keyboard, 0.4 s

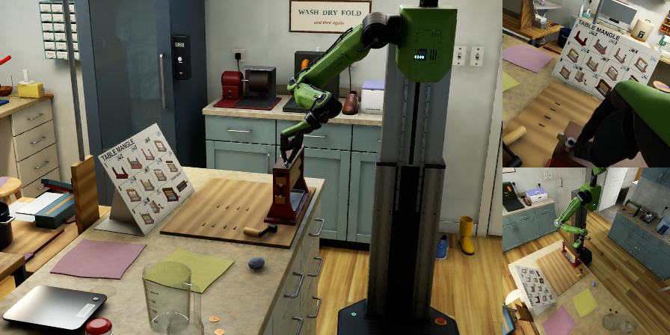R 120 657 1914, -15 96 -23, -96 -9 25, 0, tips 17 41 124, 18 54 126, 6 45 63, -10 43 55. Base. Camera 889, 0 34 94, 100 1 0

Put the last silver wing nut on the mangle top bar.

> f3 q1 thumb -1 -7 3 index -1 8 3
